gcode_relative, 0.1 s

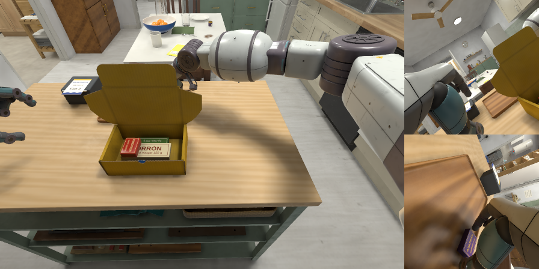R 946 -201 28, 47 -21 -86, 39 92 -1, 46, tips 22 13 153, 21 103 155, 9 55 93. L 719 222 203, 45 -35 -82, -64 51 -57, 42, tips 21 -15 153, 21 -101 155, 8 -54 93. Base. Camera 217 -33 515, 63 -28 -72, -41 -91 0

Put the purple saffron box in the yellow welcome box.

T1 G91 G1 X-0.3 Y0.0 Z-2.5 A0.0 B0.0 C0.0 S46.3
T2 G91 G1 X0.0 Y0.0 Z0.0 A0.0 B0.0 C0.0 S42.4
